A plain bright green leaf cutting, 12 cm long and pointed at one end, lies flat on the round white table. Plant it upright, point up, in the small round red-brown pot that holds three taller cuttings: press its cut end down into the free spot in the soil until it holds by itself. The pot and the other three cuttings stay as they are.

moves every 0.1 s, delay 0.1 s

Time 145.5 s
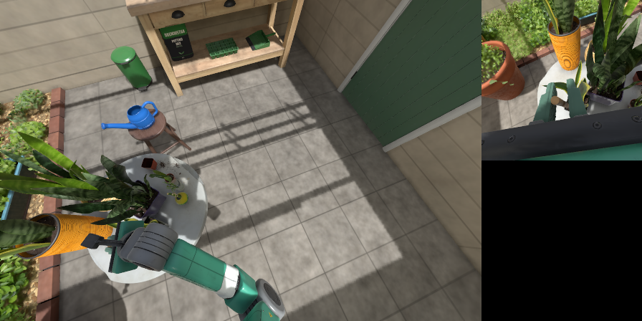C569 R406630239418557497495498600014e514642197

R500500500500500500497
hold
R500500500500500500497
hold
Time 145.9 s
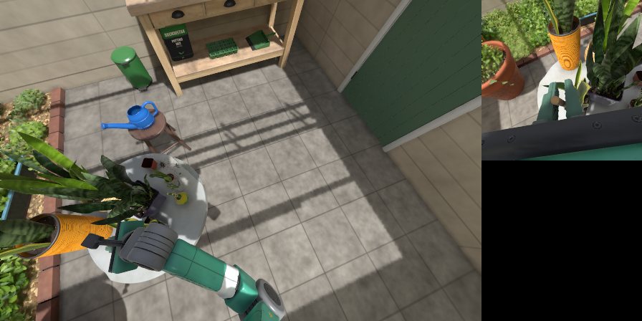C569 R406630239418557497495498600008e514642197

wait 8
R500499500
R499498499
R497498498501500499500
R495498496501500498500
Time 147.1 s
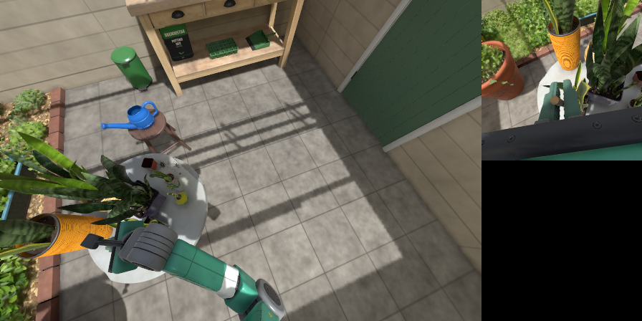C569 R406629239418557497495498600008e513642197

R493498495501500498500
R492498494502500497500
R491499493502501497500
R490499493502501497500
